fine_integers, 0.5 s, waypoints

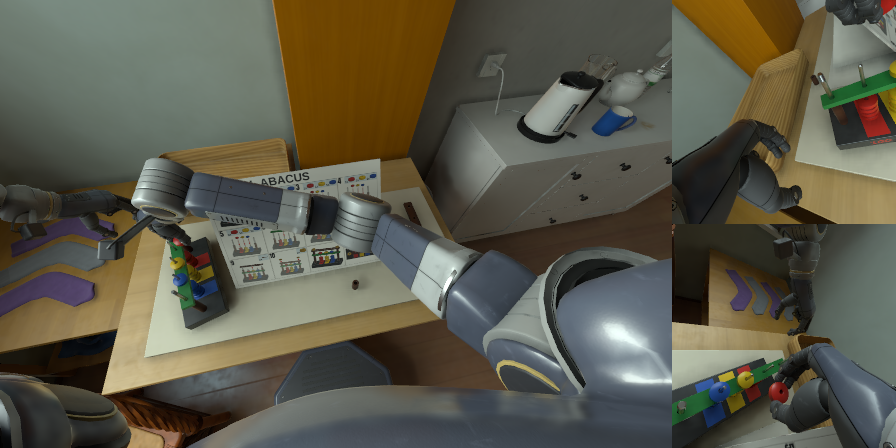R 432 275 213, 0 -1 -100, 62 78 -1, 22, tips 15 28 124, 24 64 125, 7 65 125, -10 42 56, -22 42 51. L 550 464 140, 0 0 -100, -64 77 0, 46, tips 15 -16 125, 24 -78 126, 6 -77 125, -10 -40 66, -22 -39 60. Base. Head -11 57. Camera 102 -11 689, 53 -11 -84, -20 -98 0
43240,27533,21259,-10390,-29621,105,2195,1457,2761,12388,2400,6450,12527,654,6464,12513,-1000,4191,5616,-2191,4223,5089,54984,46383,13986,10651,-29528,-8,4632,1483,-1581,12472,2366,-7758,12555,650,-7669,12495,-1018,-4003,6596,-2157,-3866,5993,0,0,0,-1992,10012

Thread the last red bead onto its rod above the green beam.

45519,32815,20710,-10404,-29640,-10,703,1582,4219,11998,2271,5698,12326,633,5784,12279,-954,4068,5716,-2155,4224,5075,54957,46322,14028,10650,-29530,-9,4649,1495,-1544,12471,2363,-7764,12552,647,-7676,12491,-1033,-4068,6500,-2127,-3863,5995,-14,35,-1,-2020,10013
